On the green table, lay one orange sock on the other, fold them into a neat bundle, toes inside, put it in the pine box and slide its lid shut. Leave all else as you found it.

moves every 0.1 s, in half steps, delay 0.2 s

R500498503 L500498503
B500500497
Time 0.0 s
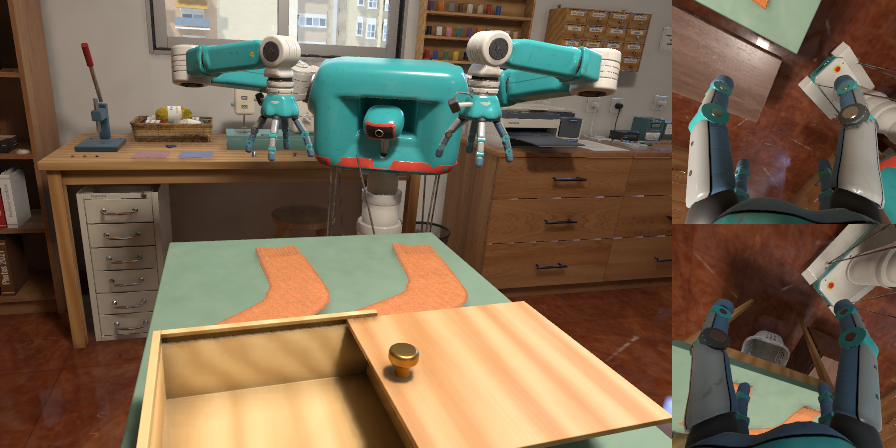C520 R470559524501600500599499486126t500427623i572500623m500572623r428500623e410517564 L575552503499600500401499513126t500573623i573500623m500427623r427500623e643509527

B500500489
B500500477
L499496501 B500499465
B500498456
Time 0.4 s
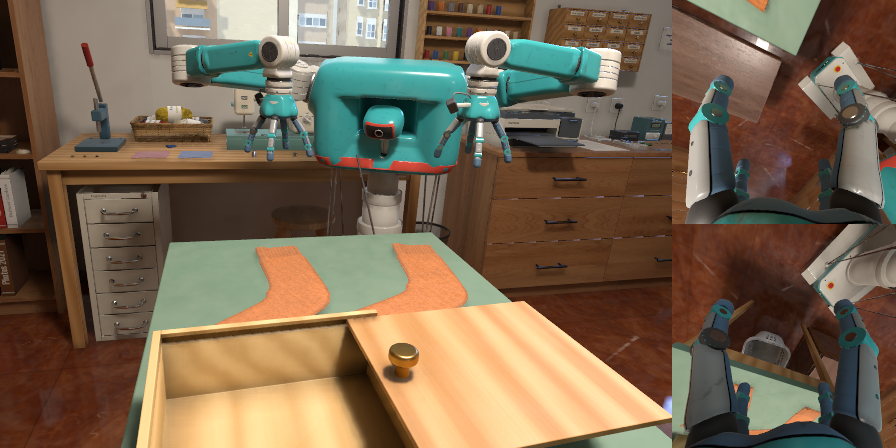C520 R468559526501600500599499483126t500427623i572500623m500572623r428500623e409517568 L572552502499600500401499516126t500573623i573500623m500427623r427500623e641509524

R499498501 B500497447
B500495440
L499498501 B500493433
B500491429
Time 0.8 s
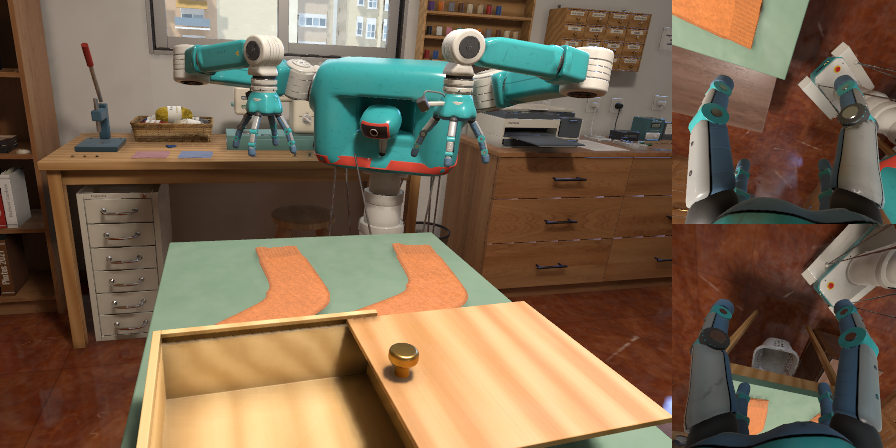C520 R456559538500600500595500469126t500427623i572500623m500572623r428500623e404517588 L556552498499600500405499530126t500573623i573500623m500427623r427500623e627509509

R499498501 L497498500 B500488426
B501486422
B502483422
B502481427
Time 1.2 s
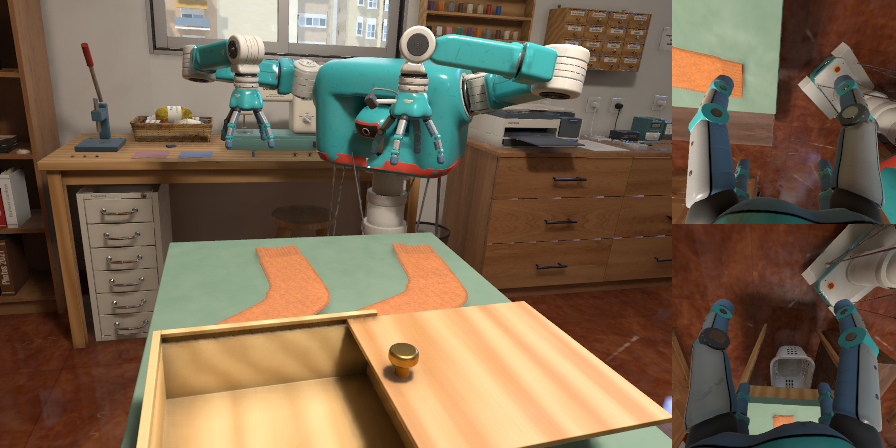C520 R444559555500600500587500451126t500427623i572500623m500572623r428500623e403517610 L535552497499600500412499548126t500573623i573500623m500427623r427500623e610509497

B502478434
R501496499 B501475437
B501473444
B501470450
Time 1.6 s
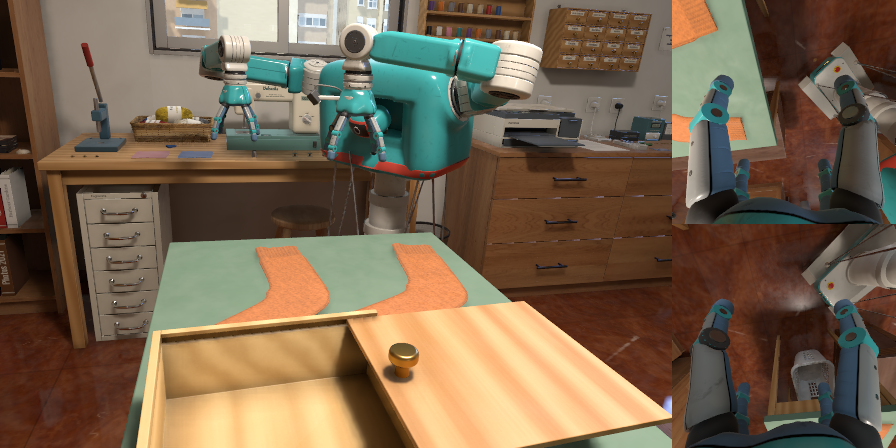C520 R433559580500600499572499430126t500427623i572500623m500572623r428500623e409517648 L505552500499600500428499569126t500573623i573500623m500427623r427500623e574509479

B501468458
L500498500 B500466470
B499464481
L506496500 B498463488
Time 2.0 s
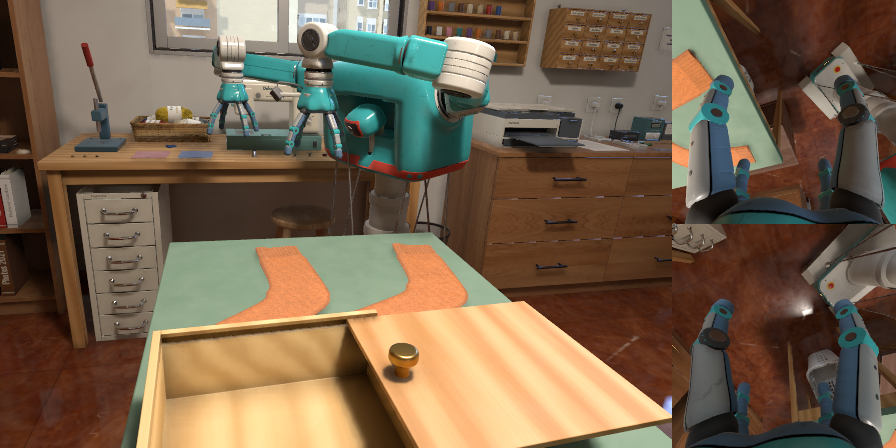C520 R429559594501600499561499421126t500427623i572500623m500572623r428500623e415517665 L489552505500600501438499579126t500573623i573500623m500427623r427500623e554509474

B499462494
B506462496
R499498499 B518461503
L497500497 B531462515
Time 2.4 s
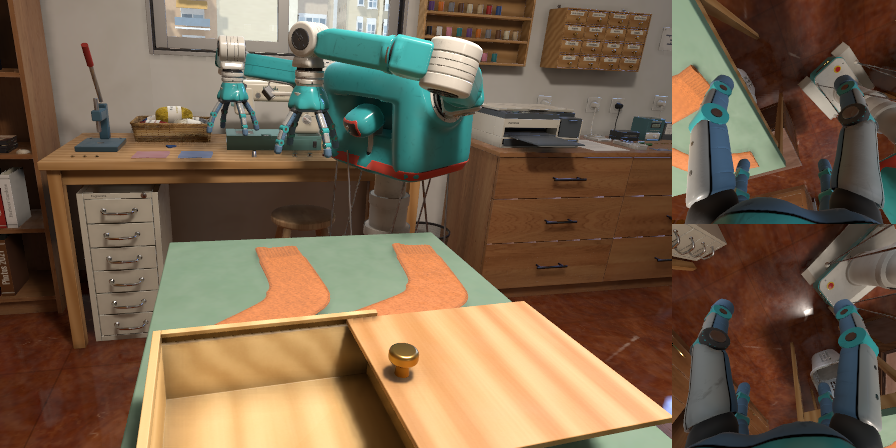C520 R428559599500600499557500418126t500427623i572500623m500572623r428500623e417517670 L483552507499600500442499582126t500573623i573500623m500427623r427500623e546509472

B541463519
B550464521
B557465522
B560466522
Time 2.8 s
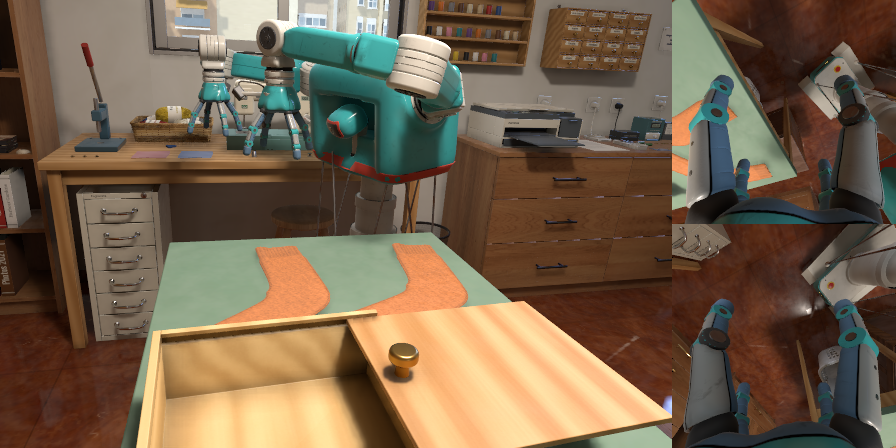C520 R412559590500600499556499417126t500427623i572500623m500572623r428500623e402517661 L467552497499600500443499582126t500573623i573500623m500427623r427500623e530509462

R499500499 B559467522
B555468522
B549468522
B539469523
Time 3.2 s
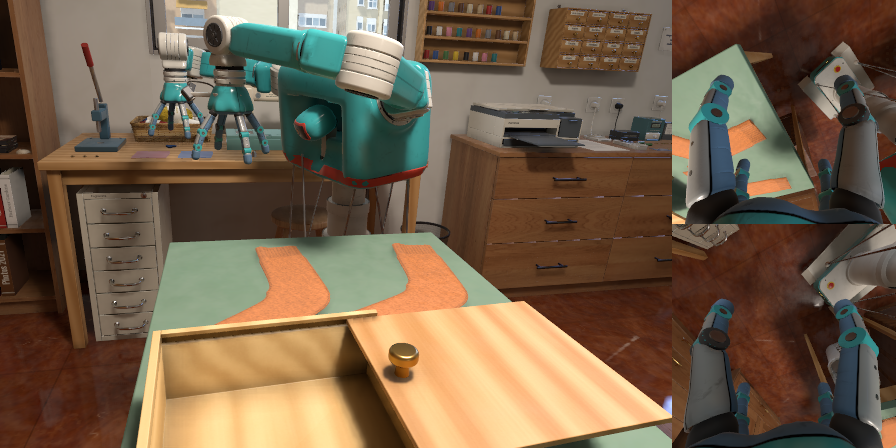C520 R391559575500600500556499417126t500427623i572500623m500572623r428500623e381517647 L445552482500600501444499583126t500573623i573500623m500427623r427500623e508509448

B528469523
B514469524
B504469526
B500470525
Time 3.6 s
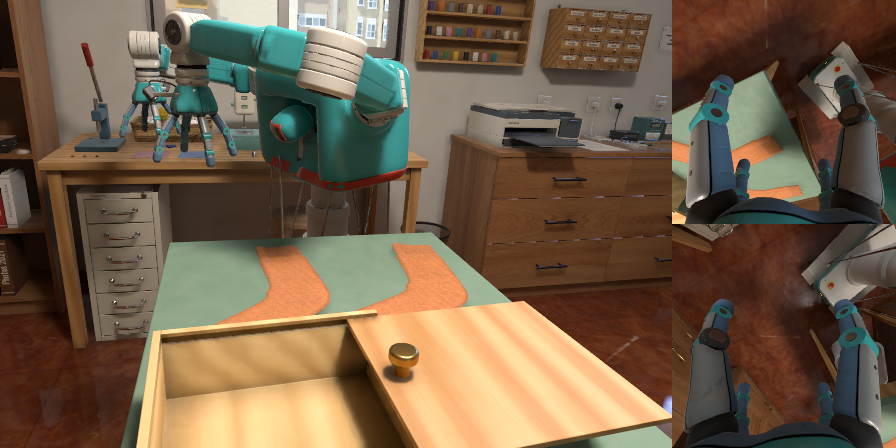C520 R379560567501600500556499417126t500427623i572500623m500572623r428500623e370517639 L435552475500600501443499582126t500573623i573500623m500427623r427500623e498509441

B500471520
B502472527
B504472537
R503496500 L503498500 B505473550
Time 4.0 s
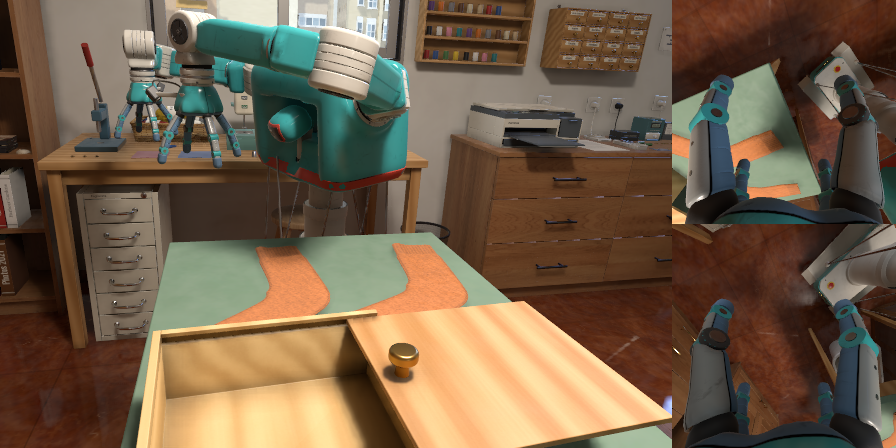C520 R379559562500600500560499420126t500427623i572500623m500572623r428500623e366517633 L438552472500600501440499580126t500573623i573500623m500427623r427500623e503509440

R503498497 B506474560
L501498499 B508476566
L501498499 B510478573
B511480583
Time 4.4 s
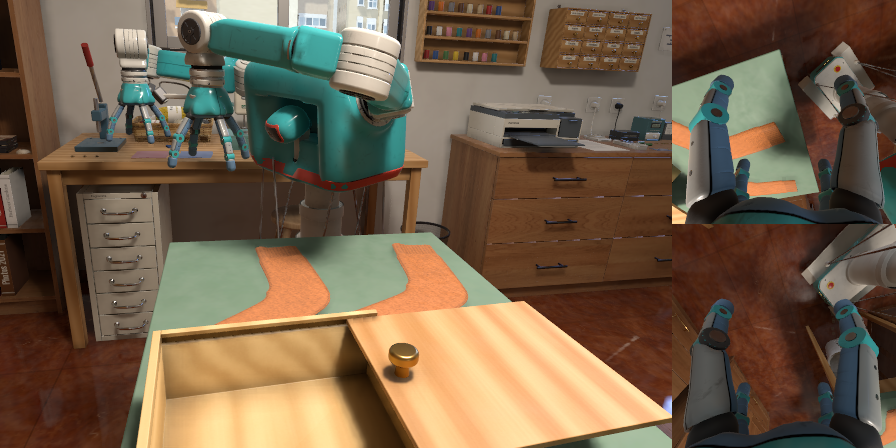C520 R378559549500600500567499426126t500427623i572500623m500572623r428500623e358517618 L446552465499600500432499573126t500573623i573500623m500427623r427500623e513509440

R501496499 B512482591
B513485593
L500498500 B515488595
B517491598
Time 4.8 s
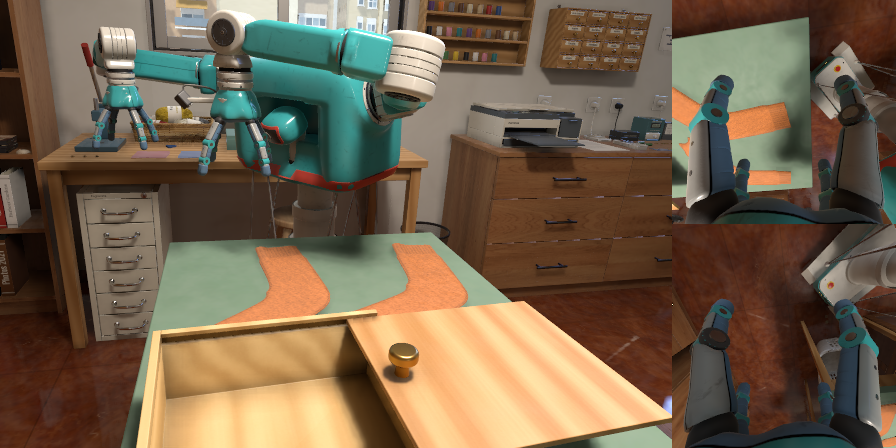C520 R380559525500600500580499440126t500427623i572500623m500572623r428500623e347517589 L462552456499600500420499559126t500573623i573500623m500427623r427500623e533509444

R501498499 L501498499 B518494600
B519497603
B520500600
B521504596
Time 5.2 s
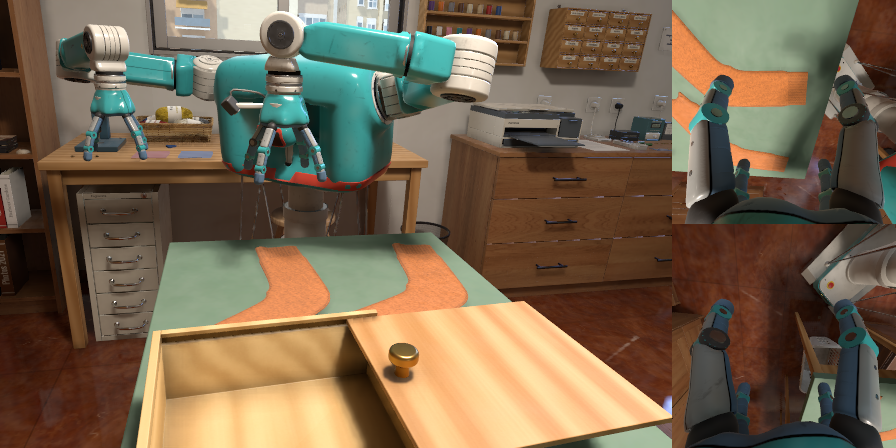C520 R389559495501600500592499461126t500427623i572500623m500572623r428500623e342517549 L486552448499600500407499538126t500573623i573500623m500427623r427500623e558509454

B522507593
B523510585
B523513574
B523517561
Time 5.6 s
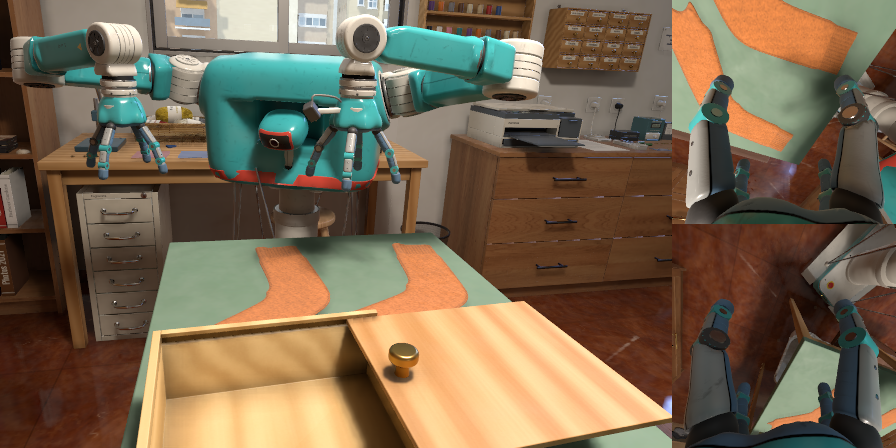C520 R410559463501600500600499491126t500427623i572500623m500572623r428500623e348517500 L516552447499600500400499508126t500573623i573500623m500427623r427500623e583509474

B522519557
B520521557
B517524555
B515527549
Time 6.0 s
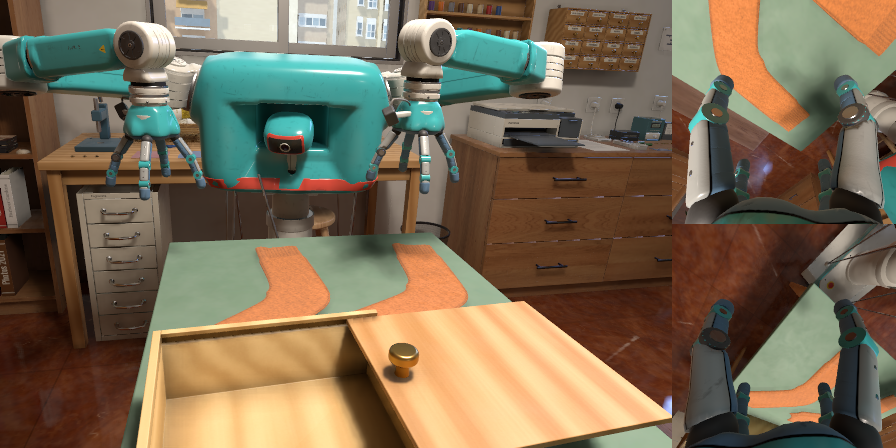C520 R433559438501600500599499515126t500427623i572500623m500572623r428500623e364517460 L540552449499600500401499484126t500573623i573500623m500427623r427500623e598509491

B514529544
B513532541
B512534537
L500498500 B512536530
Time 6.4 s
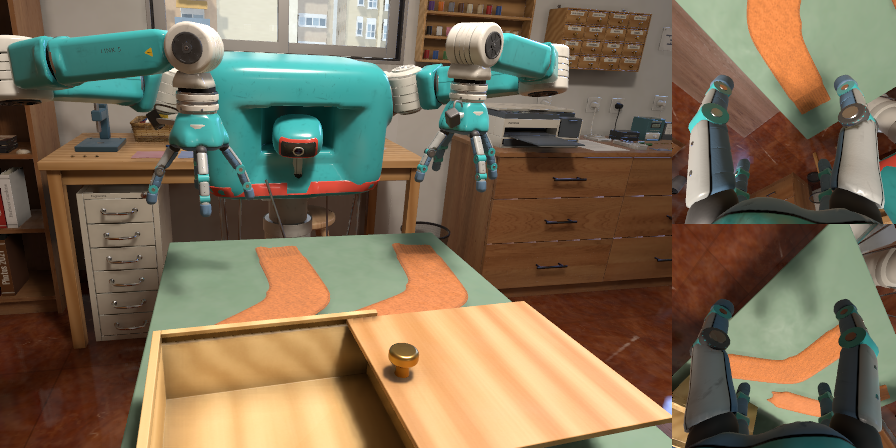C520 R456559424500600500594499535126t500427623i572500623m500572623r428500623e384517431 L559552455499600500407499464126t500573623i573500623m500427623r427500623e607509509

R499498501 B512538524
R499498501 B511540519
B511541513
B512543507
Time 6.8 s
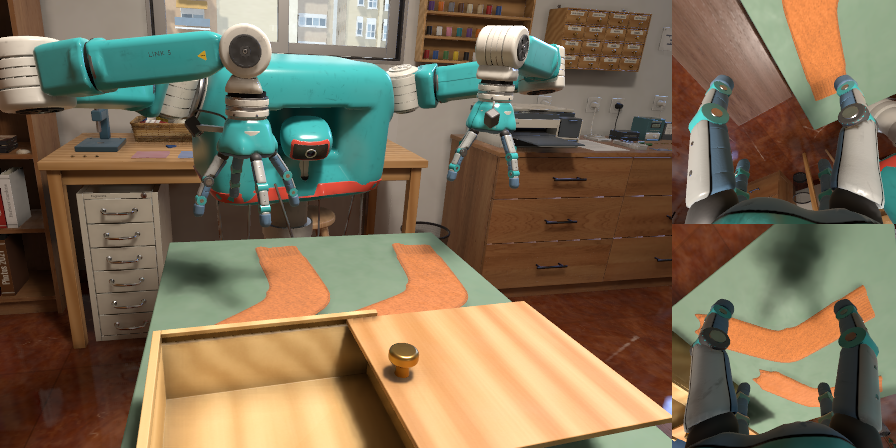C520 R473559417500600500588499548126t500427623i572500623m500572623r428500623e401517414 L571552463499600500413499451126t500573623i573500623m500427623r427500623e610509523

B511544500
R499498501 B509545493
L496496501 B506545488
hold
